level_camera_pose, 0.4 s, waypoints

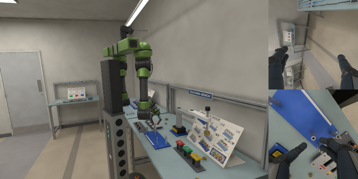R 183 565 1322, -3 100 0, -92 -3 39, 32, tips 0 -25 145, 12 24 146, -12 24 147. L -338 389 1832, -38 58 72, 27 82 -51, 126, tips 0 75 145, 12 -74 147, -12 -74 147. Base. Camera 1522, -1 16 99, 100 6 0
R546641581497600500408497539032t500500500i500500500m500500500 L415597708462558572527582449126t500500500i500500500m500500500 B500500500

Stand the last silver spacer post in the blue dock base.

R546657581497600501409496542032t500499500m500501499
